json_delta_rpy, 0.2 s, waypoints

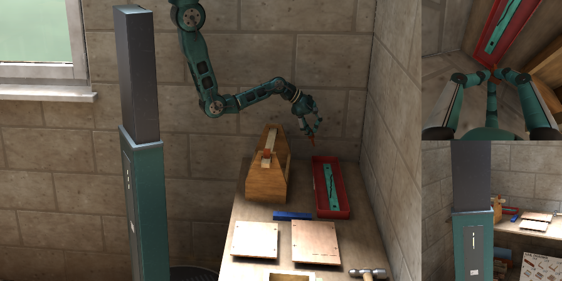R 564 -78 182, 36 -6 -93, -80 49 -34, 9, tips 0 -11 151, 12 7 152, -12 7 152. Base. Camera -508 -1660 921, 34 86 -38, 93 -38 -1

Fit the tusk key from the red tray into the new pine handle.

{"arm": {"position": {"x": -62.7, "y": 58.0, "z": 60.0}, "rotation": {"roll": 0.3, "pitch": -1.0, "yaw": -0.3}, "grip": 0.00, "thumb": {"thumb_x": 0.0, "thumb_y": 7.0, "thumb_z": -4.0}, "index": {"index_x": -19.0, "index_y": -6.0, "index_z": -10.0}, "middle": {"middle_x": 19.0, "middle_y": -7.0, "middle_z": -10.8}}, "base": {"forward": -0.5, "left": 0.0, "turn_left": 0.0}}
